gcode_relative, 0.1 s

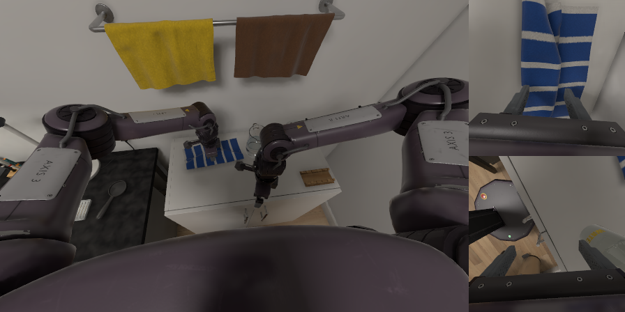R 328 -131 458, 0 1 -100, 94 -34 -1, 110. L 561 53 405, 21 3 -98, 97 12 21, 61. Base. Camera 126 -9 1041, 53 -6 -84, -11 -99 0

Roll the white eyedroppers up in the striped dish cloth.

T2 G91 G1 X0.0 Y0.0 Z0.0 A0.0 B0.0 C0.0 S57.6
